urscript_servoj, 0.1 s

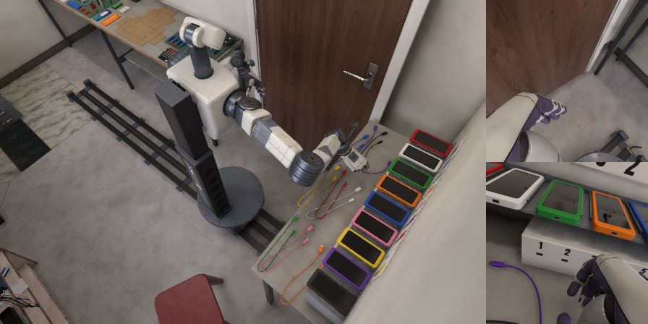R joints 73 102 -104 116 32 -67 141, 370 -610 867, 37 -4 -93, -9 -100 0, 13, tips 17 27 106, 17 66 108, 6 44 75, -10 40 67, -22 39 59. L joints 14 27 -26 126 51 -96 53, 364 64 864, -50 -44 -74, -86 21 46, 96, tips 15 12 123, 21 -106 124, 4 -106 125, -13 -107 122, -28 -104 102. Torso joints 689. Base. Camera -443 -874 2104, 31 45 -84, 72 -68 -10
servoj([1.2754, 1.7736, -1.8129, 2.0320, 0.5518, -1.1659, 2.4632]) # right
rq_move(222) # right
set_thumb([0.017, 0.027, 0.106]) # right
set_index([0.017, 0.066, 0.108]) # right
set_middle([0.006, 0.044, 0.075]) # right
set_ring([-0.010, 0.040, 0.067]) # right
set_little([-0.022, 0.039, 0.059]) # right
servoj([0.2407, 0.4634, -0.4608, 2.2018, 0.8942, -1.6806, 0.9293]) # left
rq_move(0) # left
set_thumb([0.015, 0.012, 0.123]) # left
set_index([0.021, -0.106, 0.124]) # left
set_middle([0.004, -0.106, 0.125]) # left
set_ring([-0.013, -0.107, 0.122]) # left
set_little([-0.028, -0.104, 0.102]) # left
set_torso([0.689])
set_base([0.000, 0.000, 0.0000])

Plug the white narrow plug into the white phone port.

servoj([1.2331, 1.9078, -1.8377, 2.0882, 0.5147, -1.1159, 2.5059]) # right
set_thumb([0.017, 0.028, 0.106]) # right
set_middle([0.006, 0.044, 0.074]) # right
set_ring([-0.010, 0.039, 0.066]) # right
set_little([-0.021, 0.039, 0.060]) # right
set_base([0.000, 0.000, -0.0001])
